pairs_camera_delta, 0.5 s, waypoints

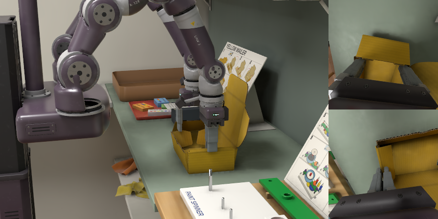R 135 106 1567, 2 97 26, -17 -25 95, 9. L 100 53 1766, 2 96 26, 99 -6 16, 92. Base. Camera 584, -2 -97 -26

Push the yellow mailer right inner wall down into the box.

R: position x=-1 y=+8 z=+2 rotation rx=-0.3 ry=-0.1 rz=+0.4 grip=-8 | L: position x=+0 y=+9 z=+1 grip=-29 | base forward=+0 left=+0 turn_left=+0.0
